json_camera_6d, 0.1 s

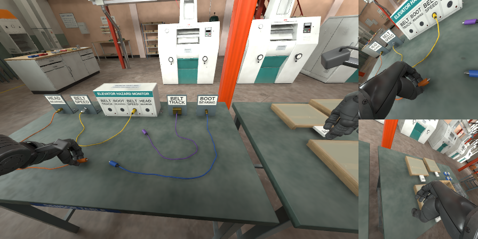R 387 27 303, 2 78 62, 72 -44 53, 26, tips 15 26 124, 21 67 125, 4 67 125, -12 68 122, -28 70 109. L -398 159 469, 6 77 64, 25 61 -75, 8, tips 15 -34 125, 21 -59 126, 3 -55 126, -13 -51 122, -27 -52 110. Base. Head 14 29. Camera 420, -4 -79 -61
{"right": {"position": [0.387, 0.027, 0.303], "rotation": [-0.690, -0.437, 0.577, 0.723, -0.443, 0.530], "gripper": 0.026, "thumb": [0.015, 0.026, 0.124], "index": [0.021, 0.067, 0.125], "middle": [0.004, 0.067, 0.125], "ring": [-0.012, 0.068, 0.122], "little": [-0.028, 0.070, 0.109]}, "left": {"position": [-0.398, 0.159, 0.469], "rotation": [0.967, -0.202, 0.156, 0.249, 0.611, -0.751], "gripper": 0.008, "thumb": [0.015, -0.034, 0.125], "index": [0.021, -0.059, 0.126], "middle": [0.003, -0.055, 0.126], "ring": [-0.013, -0.051, 0.122], "little": [-0.027, -0.052, 0.110]}, "base": [0.000, 0.000, 0.000], "head": [0.243, 0.501]}

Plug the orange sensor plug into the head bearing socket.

{"right": {"position": [0.386, 0.027, 0.303], "rotation": [-0.690, -0.438, 0.576, 0.723, -0.444, 0.530], "gripper": 0.026, "thumb": [0.015, 0.026, 0.124], "index": [0.021, 0.067, 0.125], "middle": [0.004, 0.067, 0.125], "ring": [-0.012, 0.069, 0.122], "little": [-0.028, 0.070, 0.109]}, "left": {"position": [-0.387, 0.133, 0.463], "rotation": [0.943, -0.257, 0.209, 0.324, 0.578, -0.749], "gripper": 0.000, "thumb": [0.018, -0.059, 0.115], "index": [0.020, -0.043, 0.120], "middle": [0.004, -0.048, 0.123], "ring": [-0.013, -0.050, 0.122], "little": [-0.027, -0.051, 0.110]}, "base": [0.000, 0.000, 0.000], "head": [0.243, 0.501]}
